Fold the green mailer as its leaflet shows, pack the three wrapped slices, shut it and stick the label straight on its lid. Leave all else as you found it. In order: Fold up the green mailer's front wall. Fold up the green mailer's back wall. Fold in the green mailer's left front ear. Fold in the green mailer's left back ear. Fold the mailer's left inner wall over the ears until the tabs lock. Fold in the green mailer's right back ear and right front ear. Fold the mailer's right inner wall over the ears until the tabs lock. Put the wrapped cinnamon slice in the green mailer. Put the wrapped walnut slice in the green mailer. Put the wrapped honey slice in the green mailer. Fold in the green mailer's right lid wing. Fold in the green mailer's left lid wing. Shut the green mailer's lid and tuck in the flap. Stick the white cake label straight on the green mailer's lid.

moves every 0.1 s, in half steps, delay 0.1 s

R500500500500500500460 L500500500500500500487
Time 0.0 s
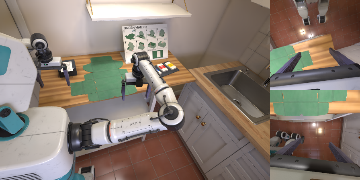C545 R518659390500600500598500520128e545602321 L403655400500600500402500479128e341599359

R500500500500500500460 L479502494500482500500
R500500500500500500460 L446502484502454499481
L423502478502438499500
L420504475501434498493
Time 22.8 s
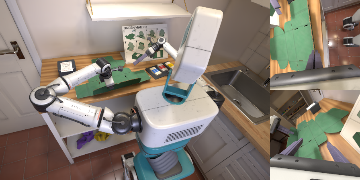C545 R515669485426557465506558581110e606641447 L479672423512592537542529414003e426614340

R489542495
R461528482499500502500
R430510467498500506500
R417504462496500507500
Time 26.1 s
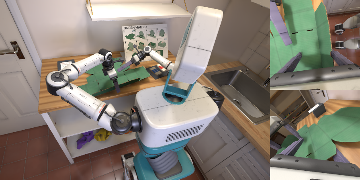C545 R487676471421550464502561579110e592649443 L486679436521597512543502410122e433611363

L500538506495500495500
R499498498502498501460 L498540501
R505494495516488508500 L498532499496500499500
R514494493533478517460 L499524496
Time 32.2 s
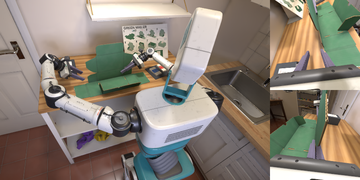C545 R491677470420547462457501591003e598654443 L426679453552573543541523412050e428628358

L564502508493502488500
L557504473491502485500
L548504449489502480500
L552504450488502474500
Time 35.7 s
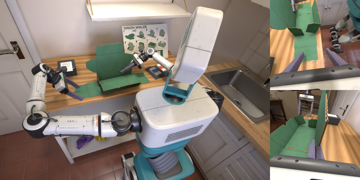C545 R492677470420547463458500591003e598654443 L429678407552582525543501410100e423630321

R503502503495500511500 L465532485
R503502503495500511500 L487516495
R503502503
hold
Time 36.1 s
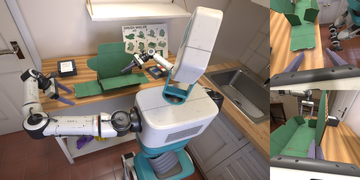C545 R492677470418542461458500591003e599656442 L420684402552582525542500409100e423631322

R501508502498500506500
hold
R501508502
hold
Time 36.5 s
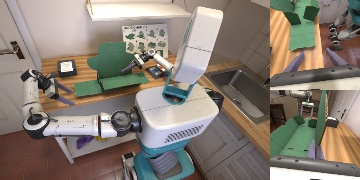C545 R492676470417541461458500591003e599656442 L420684402552582524542500409100e423631322

hold
L501500502e500492506
L501500504
L499500504
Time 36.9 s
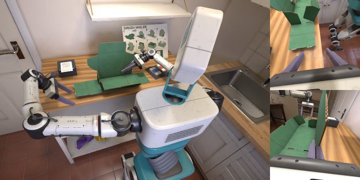C545 R492676470417541461458500591003e599656442 L420684403552582524542500409100e423630322

hold
hold
L513508505
L527516509
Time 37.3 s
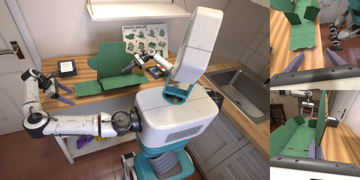C545 R492676470417541461458500591003e599656442 L421684403552582525542500409100e423630322

L534512513
L535502515498500499509
R499510502500500500500 L528482513
R496508499501500496500 L522462512502500501519
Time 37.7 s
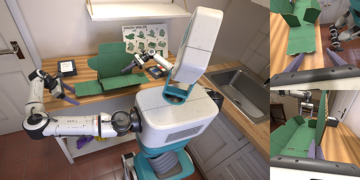C545 R493677471418542461457500591003e599656442 L427685406552582524543499410100e423630321

R493506496502500494500 L527446509511502505500
R493506496503498495500 L537438508518502509505
R495506497503500497500 L546442508520500511500
L550450513519500515500
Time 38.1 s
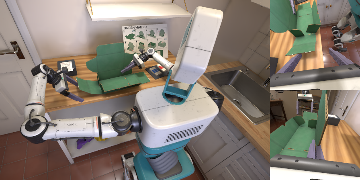C545 R492677470420546462457500590003e598654443 L434673408547582532543510410124e424630317

L558460515516498519500
L561470518513494520500
L565478521513490522500
L568488524510488523500
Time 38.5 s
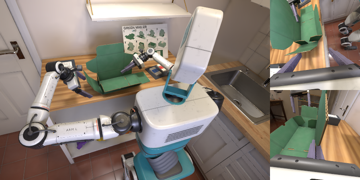C545 R492677470420546462457500590003e598654443 L447665411533584543543527414124e425631311

L572502527507482529500
R498504501501500498500 L572514531506476533500
L562518531505478528500e493460568
L544516528505482520486e497460567
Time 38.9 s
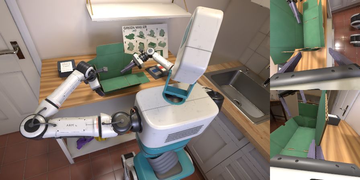C545 R492677470420546462457501590003e598654443 L463666418505586551547542423124e424628318

L519508538501488513500
L500504549496496507500
L490502555495500505500
L490502553492500506490
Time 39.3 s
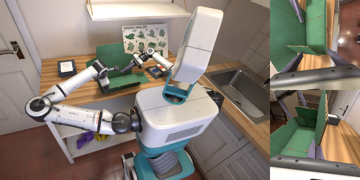C545 R492677470420546462457501590003e598654443 L465667427493586550549547426110e424620333

L506504539482500508500
L523506523471502507500
L534508519468506504500
L538514520468510502500
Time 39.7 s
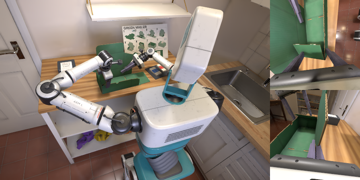C545 R492677471420546463458500591003e598654443 L468668434488592536546537419100e427614349

L536526520468508498500
L530536518466504495500
L514548510468502496500e534504560
L496556501469500498500
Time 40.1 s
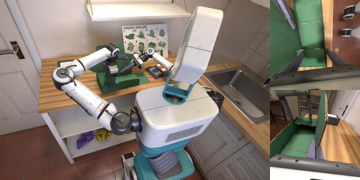C545 R492677471420547463458500591003e598654443 L475673438490599512542515411100e436610368

L476558490473500499500
L465554483479500501500
L464534480487500501500
L467512483494500500500
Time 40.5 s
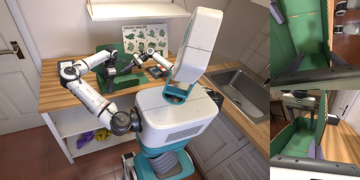C545 R491677471420546463458500591003e598654443 L470685435490599494542498409100e439614375

L469502484496500499500
L467502483496498499500
L461504482
L459506481496494501500
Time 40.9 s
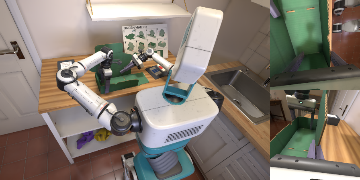C545 R490677470419546463459500591003e598655443 L465685433492599493540497408100e437616371

L467510483493494502500
L480514491
L494510498
R513504505 L507502504
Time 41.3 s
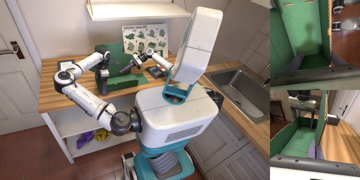C545 R490677470419546463459500591003e598655443 L462686431492599491540495409100e435617369

hold
L501500502
hold
hold
L497474503490500497500
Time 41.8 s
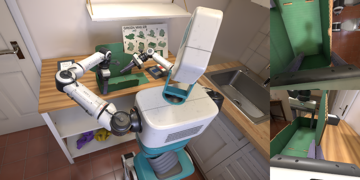C545 R491677470420546463458501591003e598655443 L463686431492599490541494409100e436616371

L495450503479502493500
L493444502476502490500e532478537
L494450500474504489500e538474539
L494454498471508491500e546474545
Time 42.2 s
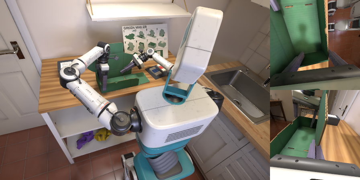C545 R491677470419546463458501591003e598655443 L463678432497598478539481410100e440614375

L494460500471508491492e551480548
L491476512481508495500e549486544
L486494521492506500500e539492533
L489514518498504501500e522502520
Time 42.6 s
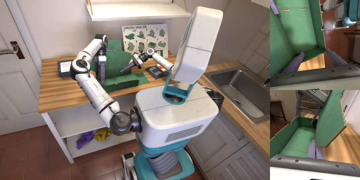C545 R491677470419546463459501591003e598655443 L461670433502592461531462413100e450609385

L492530506e504510509
L496538499
L496542499
L496544499
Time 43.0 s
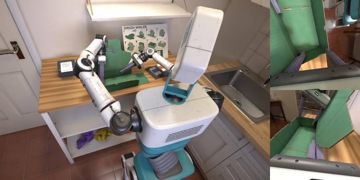C545 R491677470419546463459501591003e598655443 L460672435501592460529462412093e453610387

hold
L496542499504498501500
hold
hold
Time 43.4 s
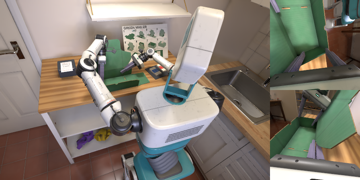C545 R491677470419546463459501591003e598655443 L460673435501590457528458414093e454611389

L496546499
L496550499
L496552499
hold
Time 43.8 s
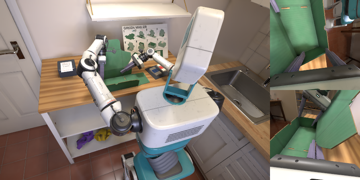C545 R491677470419546463459501591003e598655443 L460673435501590456528457414093e455612390

hold
hold
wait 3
L496554501
L496558501
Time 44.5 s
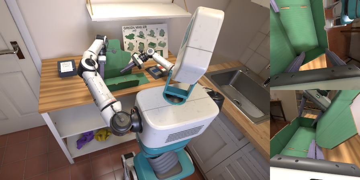C545 R491677470419546463459501591003e598655443 L460673435501589455528457414093e455612390

hold
R497504503500500500500 L497504503500500500500
hold
hold
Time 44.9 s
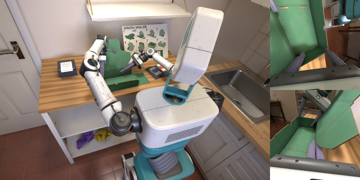C545 R491677471419546463460502592003e598655443 L460673435501588452527453416092e458613392

L498504501
hold
hold
L494500500508498500500
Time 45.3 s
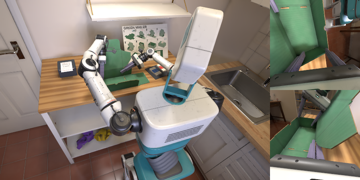C545 R491677471419546463460502592003e598655443 L460673435501589454528456415092e456612391

L489494501512496501500
L484496498508496500500
L483498495502494501500
hold
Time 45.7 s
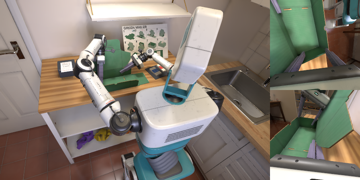C545 R490677470419546464460502592003e598655443 L459672435502592460529461413092e452610387

L488500497
hold
hold
R509504504 L507500506495490503490
L519500513495484503485
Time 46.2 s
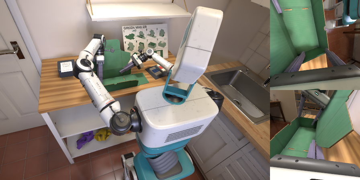C545 R490677470419546464460502592003e598655443 L458672435503592460529461413092e452610387

L517510515509490506500
L506518510522496510478
L497520503530498512500
L497522503530500512500
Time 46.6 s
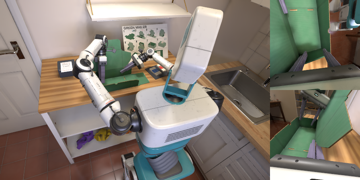C545 R491677471419546463460502592003e598655443 L461674437501594467537469413070e450610385

L497522505530500512500
L497522505530500512500e468486455
L498532501523500508500
L496540501513500505500
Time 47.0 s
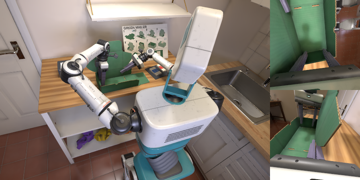C545 R491677470419546463459502591003e598655443 L460679438491599490539494408070e442606374

L490536497
L483526494
L476514490500500500500
L472508489
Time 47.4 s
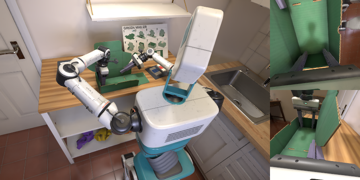C545 R490677470419546464460501592003e598655443 L459686438489599496539501408070e439608371

L476508490
L479514493
L481514493
hold
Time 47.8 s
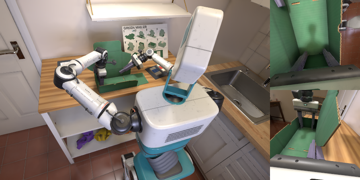C545 R489677470419546464460501592003e598655442 L457687437491600498538501407070e437610369

hold
L496506499497496505506
L505502503498496506510
L509482506510498509500
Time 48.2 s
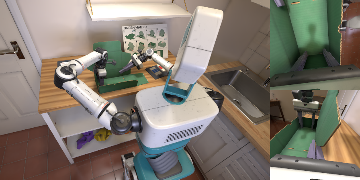C545 R489677470419546464460501592003e598655442 L457687437491600497538501408070e437610370

L504460507523500514508
L498446508531500514500
L496448507531500514500e487474455
L496460507531500514500e488480458
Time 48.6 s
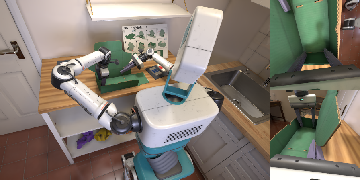C545 R490677470419546463460501591003e598655443 L459680439483598512538518409080e436606364

L496470507531502514500e488490460
L494472509532502512500
L494474507530500512500
L487488501516488508500
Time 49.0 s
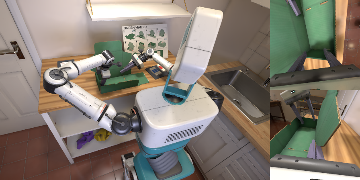C545 R490677470419546463460501591003e598655443 L458672440473589536534544417078e433603355

L481502495503476503500
L483506495499480502500
hold
L491506496
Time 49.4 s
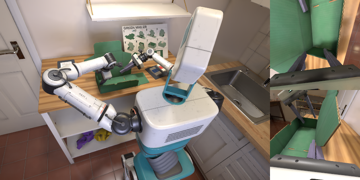C545 R490677470419546464460501592003e598655443 L456670440466585540542552426078e433603355

hold
L493508496
L493522496
L493536496
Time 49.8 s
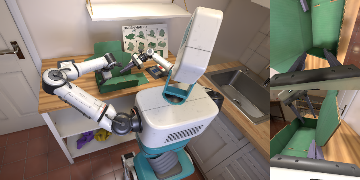C545 R490677470419546464460501592003e598655443 L456670440466585540543552426078e433603355

L490544497
L493544496
L493546496
hold
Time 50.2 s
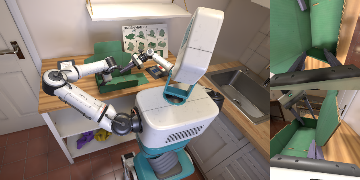C545 R490677470419546465461501592003e598655443 L456674440464583543541556428079e432605355

hold
hold
hold
hold
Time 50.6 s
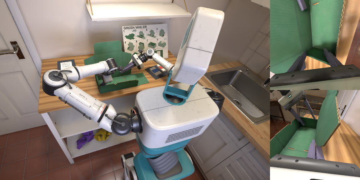C545 R490677470419546465461501592003e599656443 L456674440463581545540558429080e432605355

L493546494
L493550494
hold
hold
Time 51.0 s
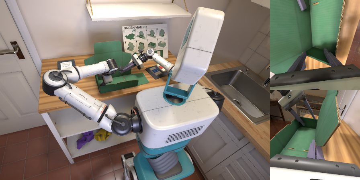C545 R490677470418546465461500592003e599656443 L456674440462581545540558429080e432605355

hold
hold
hold
hold
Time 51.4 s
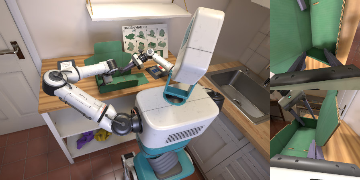C545 R490677470418546465461500592003e599656443 L456674441462580546540559429080e432605355

hold
L497528495e507496512
L501510498
L506490500
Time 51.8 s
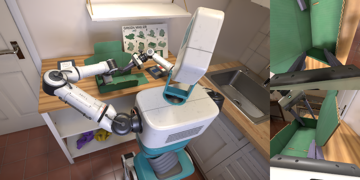C545 R490677470419546465461501592003e599656443 L456674440462581544540558429080e433604356

L508472500
L510448492493500496500
L516438479493502494496
L520462472489508485500
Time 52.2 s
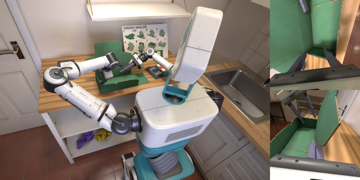C545 R490677470419546463459501591003e598655443 L458668440465585539542552426078e434601355

L521492468486512476500
L521504468483514471500
L523508469483514469492
L525510467483514469500e486518474
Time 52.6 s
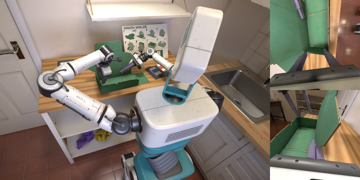C545 R491677470419546463459501591003e598655443 L462663433482593533543537418074e431603349

L523510467483516469491
L522512473486514467500
L522518481490510466491
L523526490495506464500
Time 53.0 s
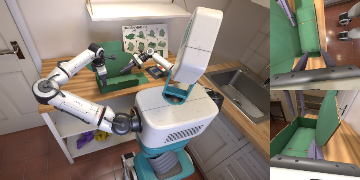C545 R491677470419546463459501591003e598655443 L468665426509597522540517410057e428608344

R501504502500500500537 L522530495497502462492
L521532499499502463500
L520532503504502462500
L519532507508502463500
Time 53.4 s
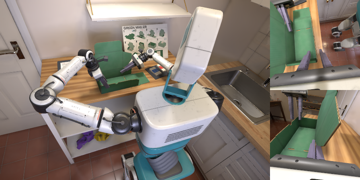C545 R491677470419546463459501591003e598655443 L473671424537591520540504408040e425616340

L516528508510500468500
L509516506509500482500
hold
R500498500
